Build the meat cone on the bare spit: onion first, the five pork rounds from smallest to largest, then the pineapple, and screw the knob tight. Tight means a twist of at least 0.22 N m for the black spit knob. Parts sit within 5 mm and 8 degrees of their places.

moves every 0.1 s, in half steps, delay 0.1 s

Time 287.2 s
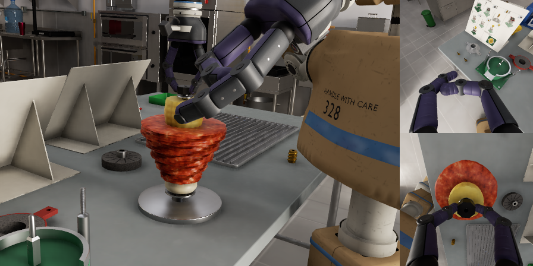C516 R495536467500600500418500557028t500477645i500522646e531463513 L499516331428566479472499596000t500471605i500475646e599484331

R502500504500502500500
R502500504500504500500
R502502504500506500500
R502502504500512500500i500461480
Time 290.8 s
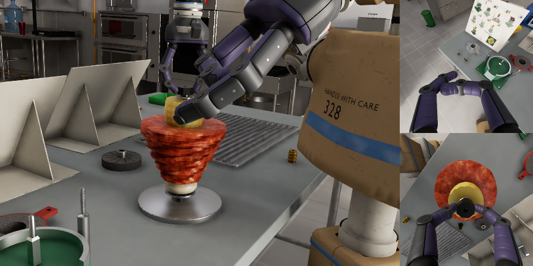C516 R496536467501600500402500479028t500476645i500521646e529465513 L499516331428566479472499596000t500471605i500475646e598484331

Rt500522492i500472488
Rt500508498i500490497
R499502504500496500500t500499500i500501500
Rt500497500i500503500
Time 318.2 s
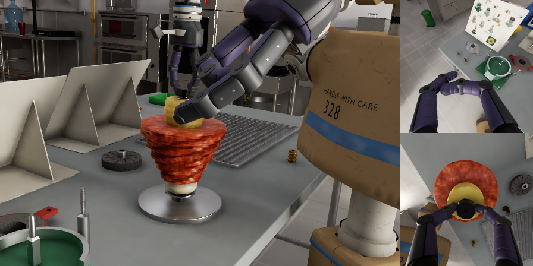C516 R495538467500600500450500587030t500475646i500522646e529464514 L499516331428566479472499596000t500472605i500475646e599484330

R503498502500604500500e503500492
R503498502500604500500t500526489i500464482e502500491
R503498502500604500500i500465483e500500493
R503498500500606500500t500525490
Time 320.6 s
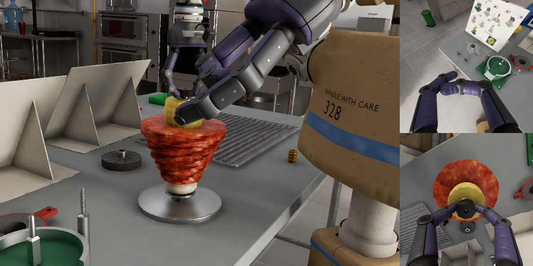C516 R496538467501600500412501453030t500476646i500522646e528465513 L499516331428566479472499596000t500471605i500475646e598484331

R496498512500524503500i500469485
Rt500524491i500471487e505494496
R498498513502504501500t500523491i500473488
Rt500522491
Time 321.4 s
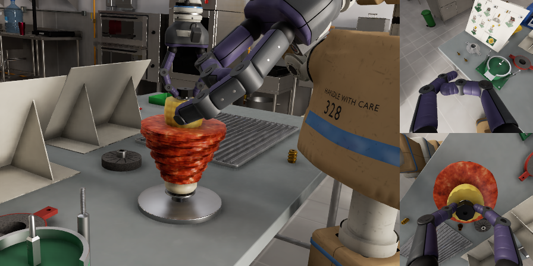C516 R496538466501600500402500479030t500475646i500521646e527466514 L499516331428566479472499596000t500471605i500475646e598484331

Rt500496500i500504500
Rt500485499i500517500
R502494501t500480499i500520500
R504482501t500487499i500515500
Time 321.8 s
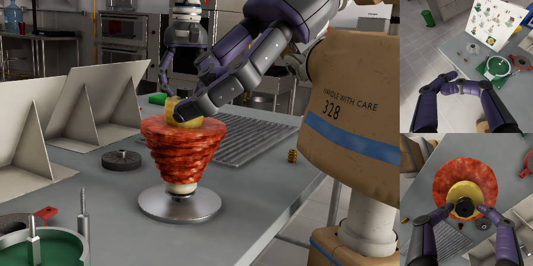C516 R495538468500600500402500480052t500463646i500532647e527466514 L499516331428566479472499596000t500472605i500475646e599484331

R503468502t500497500
R502450504e535476476
R502438504e545472464
R503436502e544478455
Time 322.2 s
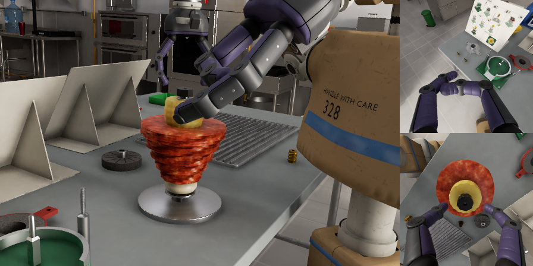C516 R495530468500600500402500480070t500456646i500543646e532463511 L499516331428566479472499596000t500471605i500475646e599484330

R502442501e540486450
R502458501e531492458
R502472504e522496471
R502486504e510500483
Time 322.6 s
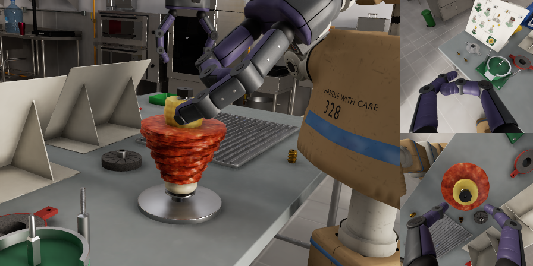C516 R495519467500600500402500480070t500456646i500543646e541458503 L499516331428566479472499596000t500471605i500475646e599484330

R502494504e503502490
Re498504493
hold
hold
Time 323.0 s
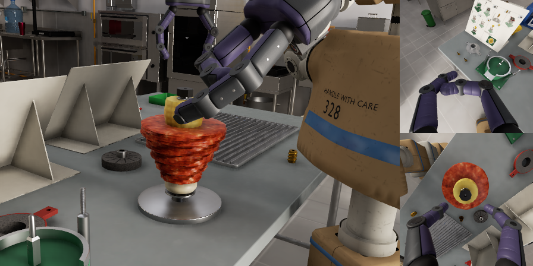C516 R495518467500600500402500480070t500456646i500543646e542458502 L499516331428566479472499596000t500472605i500475646e599484330

hold
hold
hold
hold
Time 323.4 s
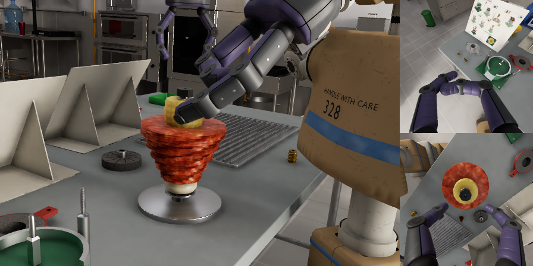C516 R495518467500600500402500480070t500456646i500543646e542458502 L499516331428566479472499596000t500471605i500475646e599484330

hold
hold
hold
hold
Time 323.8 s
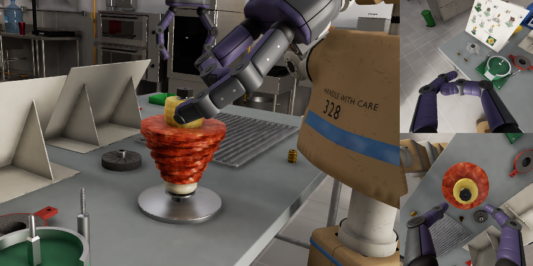C516 R495518467500600500402500480070t500456646i500543646e542458502 L499516331428566479472499596000t500472605i500475646e599484330

done
